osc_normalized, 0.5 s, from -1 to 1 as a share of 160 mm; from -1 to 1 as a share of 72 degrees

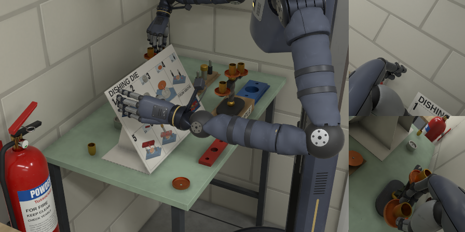R 394 -561 143, 0 0 -100, 47 88 0, 22, tips 15 27 125, 24 64 126, 7 65 125, -9 40 66, -21 39 59. L 477 132 302, 36 -91 -18, -90 -29 -32, 96, tips 15 12 123, 21 -106 124, 4 -106 125, -13 -107 122, -28 -104 102. Base. Camera 447 1398 989, -4 -86 -51, -100 6 -2

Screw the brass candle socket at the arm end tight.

[0.002, 0.004, -0.004, -0.003, 0.001, -0.560, 0.90, 0.011, 0.073, -0.018, -0.008, -0.010, -0.009, -0.006, -0.018, -0.011, 0.000, -0.001, -0.020, 0.009, 0.001, -0.017, 0.000, 0.000, 0.000, 0.000, 0.000, 0.000, -1.00, 0.000, 0.000, 0.000, 0.000, 0.000, 0.000, 0.000, 0.000, 0.000, 0.000, 0.000, 0.000, 0.000, 0.000, 0.000, 0.000, 0.000, 0.000]
